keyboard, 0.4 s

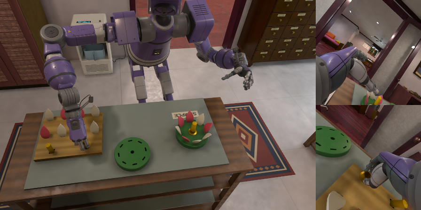R -294 834 521, 0 100 0, 29 0 -96, 19, tips 15 29 124, 25 63 125, 6 63 125, -10 41 57. L 383 666 772, -74 12 -66, -58 38 72, 96, tips 15 12 123, 21 -106 124, 4 -106 125, -13 -107 122. Base. Camera 1612, 2 74 67, 100 -3 0

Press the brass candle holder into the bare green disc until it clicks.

R> d75 r14 s8 q5 x15 thumb 0 -2 1 index 0 1 0 middle 0 2 1 ring 0 1 -1
